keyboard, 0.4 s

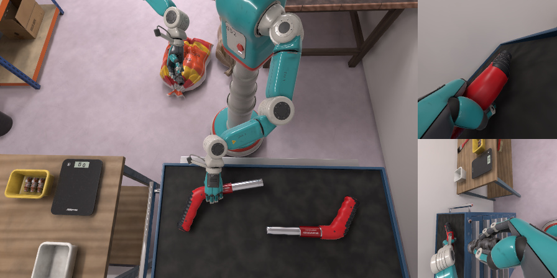R -132 585 413, 31 0 -95, -50 85 -16, 12, tips 9 19 82, 15 38 82, 5 44 82, -7 28 37, -14 28 34. L -46 713 69, -13 92 -36, -4 36 93, 0, tips 9 -28 78, 11 -36 79, 2 -35 79, -8 -38 80, -20 -38 71. Camera 1685, -6 94 33, 100 6 0

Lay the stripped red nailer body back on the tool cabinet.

R> x12 thumb 1 0 0 L> f3 w1 z4 thumb -2 22 10 index -2 -13 4 middle 0 -4 0 ring 0 -4 0 little 0 -4 0
